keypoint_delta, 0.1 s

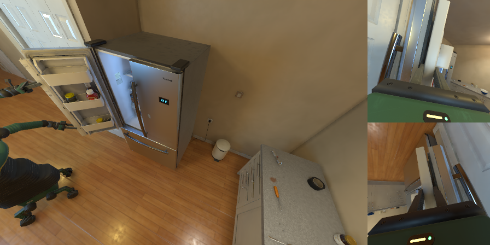R -1202 1204 971, 79 52 32, -37 0 93, 30. L -1193 629 974, 90 -22 37, 38 0 -93, 30. Base. Camera 2131, 6 72 69, 100 -8 0

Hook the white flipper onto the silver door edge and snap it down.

R500500501485505525508505469 L500499502489505526511505472 B500500500
